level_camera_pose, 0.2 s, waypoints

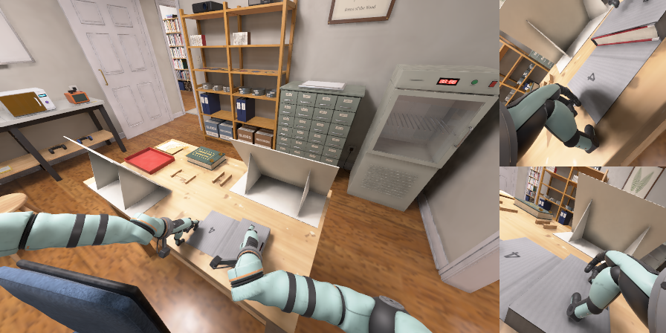R -27 536 303, -25 89 38, 41 -25 87, 28, tips 12 12 90, 13 67 91, 5 37 63. L -236 574 352, 2 100 5, -57 5 -82, 26, tips 13 -13 90, 13 -67 93, 5 -37 62. Base. Camera 574, -1 59 81, 100 2 0
R493634326475589538541475587028t500500500i500500500m500500500 L441643338502600505443505418026t500500500i500500500m500500500 B500500500

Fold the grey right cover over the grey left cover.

R493635326476589538541474587028t496500500i500499500m500500499 L442643338510597520446523419026i500499500
